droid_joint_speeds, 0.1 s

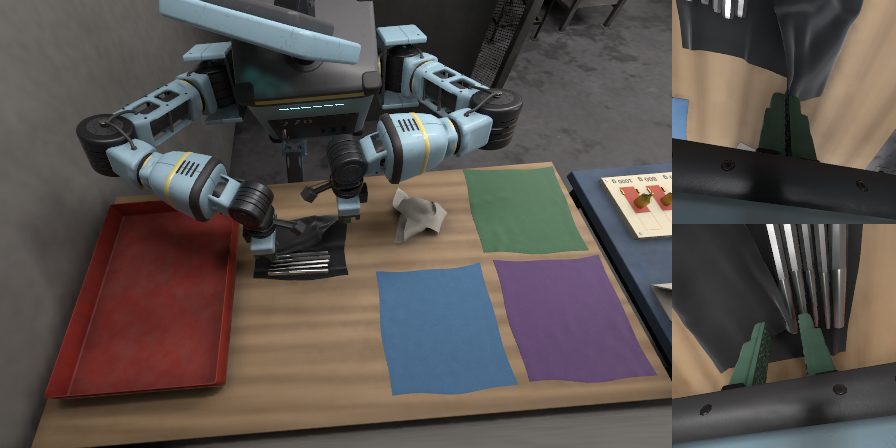R joints 141 31 -108 104 -76 79 -21, 500 -127 881, -1 0 -100, 100 -1 -1, 28. L joints 138 25 -94 108 -76 88 -8, 452 64 928, 0 0 -100, -100 0 0, 2. Torso joints 325. Base. Camera 862 28 1597, -51 1 -86, 8 100 -4

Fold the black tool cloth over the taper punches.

[-0.02, 0.00, -0.01, 0.00, -0.02, -0.01, 0.01, 0.74, 0.00, 0.00, 0.00, 0.00, 0.00, 0.00, 0.00, 0.96, 0.000, 0.000, 0.000, 0.00]
